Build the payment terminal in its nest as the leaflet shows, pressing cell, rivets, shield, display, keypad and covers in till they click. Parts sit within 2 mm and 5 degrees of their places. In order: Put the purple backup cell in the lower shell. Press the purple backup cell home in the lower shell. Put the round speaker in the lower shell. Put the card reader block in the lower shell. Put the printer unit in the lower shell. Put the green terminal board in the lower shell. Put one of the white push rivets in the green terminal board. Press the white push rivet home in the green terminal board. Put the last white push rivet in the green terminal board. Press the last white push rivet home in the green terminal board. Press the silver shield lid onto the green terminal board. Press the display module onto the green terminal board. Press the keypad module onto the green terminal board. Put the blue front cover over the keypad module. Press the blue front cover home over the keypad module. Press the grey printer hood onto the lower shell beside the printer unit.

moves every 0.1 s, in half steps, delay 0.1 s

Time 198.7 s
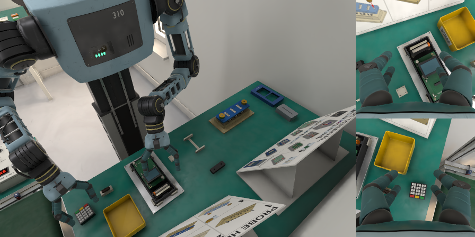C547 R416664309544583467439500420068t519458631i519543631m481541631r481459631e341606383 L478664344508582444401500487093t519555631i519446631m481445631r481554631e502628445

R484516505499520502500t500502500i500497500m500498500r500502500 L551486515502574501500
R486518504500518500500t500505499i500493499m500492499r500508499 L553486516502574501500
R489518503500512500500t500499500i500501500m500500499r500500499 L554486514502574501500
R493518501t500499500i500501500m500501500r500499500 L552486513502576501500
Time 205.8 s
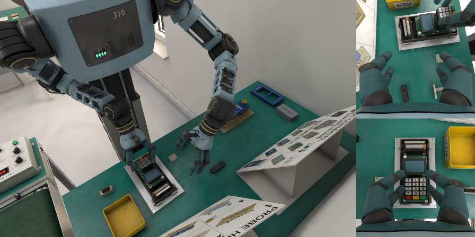C547 R460668351533583456421500439040t519472631i519528631m481531631r481469631e375614412 L499661351452584474453500588093t519555631i519446631m481445631r481554631e535608440

hold
Rm500475493r500525493
hold
Rm500474493r500526492
Rm500473492
Rr500527492
Rm500472492
R497498501r500528491
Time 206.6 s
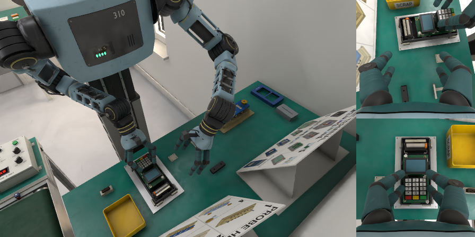C547 R460668352534583456421500439040t519472631i519528631m481531631r481469631e374615411 L499661351452584474453500588093t519555631i519446631m481445631r481554631e536608440

Rm500471491
Rr500529491
Rm500470491
Rr500530490
hold
Rm500469490r500531489
R497500501498502499500
R497502501497502498500m500468490r500532489
R497506501m500468489
R497508501m500467489r500533488
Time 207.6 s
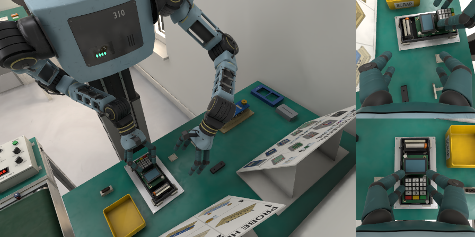C547 R460669352534583455420500440040t519472631i519528631m481531631r481469631e374615411 L499661351452584474453500588093t519555631i519446631m481445631r481554631e536608440

R497512501498500499500
R497512501m500466488
R498514499r500534488
R500512500m500465488
